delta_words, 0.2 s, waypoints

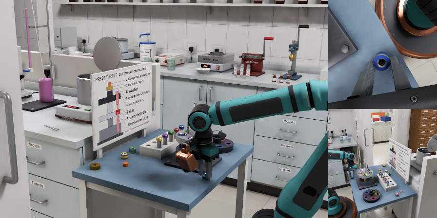R 161 613 1381, 11 99 9, 65 0 -76, 29. Camera 1442, 0 26 97, 100 -1 0

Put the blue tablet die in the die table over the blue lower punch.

R up 23 near 1 close 29
